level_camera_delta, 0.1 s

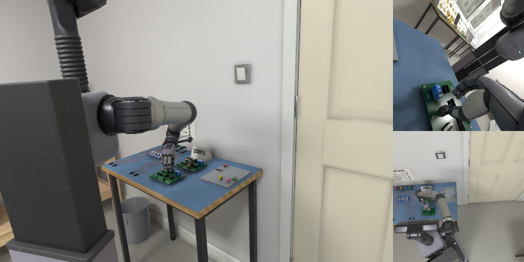R -155 444 1053, -5 99 -15, -27 -16 -95, 23, tips 13 23 105, 20 58 105, 5 58 106, -9 34 55. Base. Camera 495, -2 25 97, 100 7 0

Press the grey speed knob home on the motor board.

R500499498498500501506t497493501i500500500m500500500r500500499 B500500500
